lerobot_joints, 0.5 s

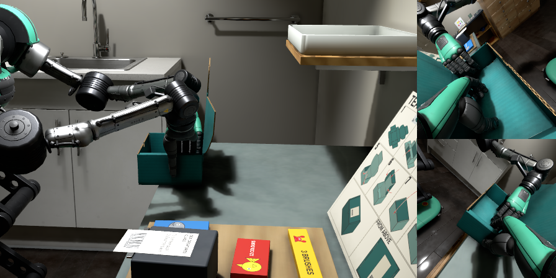R joints 63 31 -43 76 86 -88 -62, 553 -122 842, -2 0 -100, -6 100 0, 4, tips 15 51 123, 21 70 125, 4 69 123, -12 68 121, -27 69 109. L joints 61 17 -43 71 75 -82 -58, 565 26 820, 1 -1 -100, 2 100 -1, 59, tips 17 -11 125, 21 -88 125, 4 -82 125, -13 -84 121, -27 -83 111. Torso joints 205. Base. Camera 620 -1309 1245, 1 97 -26, 100 -1 1
{"right_j1.pos": 62.7, "right_j2.pos": 30.8, "right_j3.pos": -43.4, "right_j4.pos": 76.0, "right_j5.pos": 86.3, "right_j6.pos": -87.6, "right_j7.pos": -62.2, "right_grip.pos": 4, "right_thumb_x.pos": 15.1, "right_thumb_y.pos": 50.7, "right_thumb_z.pos": 123.1, "right_index_x.pos": 21.0, "right_index_y.pos": 69.5, "right_index_z.pos": 124.9, "right_middle_x.pos": 3.8, "right_middle_y.pos": 69.2, "right_middle_z.pos": 123.5, "right_ring_x.pos": -12.4, "right_ring_y.pos": 67.8, "right_ring_z.pos": 121.0, "right_little_x.pos": -27.2, "right_little_y.pos": 69.0, "right_little_z.pos": 109.0, "left_j1.pos": 61.4, "left_j2.pos": 17.3, "left_j3.pos": -43.0, "left_j4.pos": 71.2, "left_j5.pos": 75.0, "left_j6.pos": -82.3, "left_j7.pos": -57.5, "left_grip.pos": 61, "left_thumb_x.pos": 16.6, "left_thumb_y.pos": -11.4, "left_thumb_z.pos": 124.6, "left_index_x.pos": 20.8, "left_index_y.pos": -88.5, "left_index_z.pos": 125.5, "left_middle_x.pos": 3.7, "left_middle_y.pos": -82.1, "left_middle_z.pos": 125.5, "left_ring_x.pos": -12.7, "left_ring_y.pos": -84.0, "left_ring_z.pos": 121.4, "left_little_x.pos": -26.6, "left_little_y.pos": -82.9, "left_little_z.pos": 110.9, "t1.pos": 205.1, "forward.pos": 0.0, "left.pos": 0.0, "turn_left.pos": 0.0}

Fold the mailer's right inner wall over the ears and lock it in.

{"right_j1.pos": 62.9, "right_j2.pos": 30.6, "right_j3.pos": -43.3, "right_j4.pos": 76.0, "right_j5.pos": 86.6, "right_j6.pos": -87.6, "right_j7.pos": -62.1, "right_grip.pos": 0, "right_thumb_x.pos": 18.9, "right_thumb_y.pos": 79.8, "right_thumb_z.pos": 106.7, "right_index_x.pos": 20.6, "right_index_y.pos": 54.8, "right_index_z.pos": 120.3, "right_middle_x.pos": 3.8, "right_middle_y.pos": 64.3, "right_middle_z.pos": 122.5, "right_ring_x.pos": -12.4, "right_ring_y.pos": 63.9, "right_ring_z.pos": 120.0, "right_little_x.pos": -27.1, "right_little_y.pos": 68.7, "right_little_z.pos": 109.0, "left_j1.pos": 61.2, "left_j2.pos": 17.2, "left_j3.pos": -43.3, "left_j4.pos": 70.8, "left_j5.pos": 74.7, "left_j6.pos": -82.2, "left_j7.pos": -57.5, "left_grip.pos": 62, "left_thumb_x.pos": 15.5, "left_thumb_y.pos": -10.1, "left_thumb_z.pos": 124.6, "left_index_x.pos": 21.1, "left_index_y.pos": -82.5, "left_index_z.pos": 125.6, "left_middle_x.pos": 3.9, "left_middle_y.pos": -87.7, "left_middle_z.pos": 126.5, "left_ring_x.pos": -12.7, "left_ring_y.pos": -84.5, "left_ring_z.pos": 121.6, "left_little_x.pos": -28.0, "left_little_y.pos": -86.8, "left_little_z.pos": 109.5, "t1.pos": 205.4, "forward.pos": 0.1, "left.pos": 0.0, "turn_left.pos": 0.0}
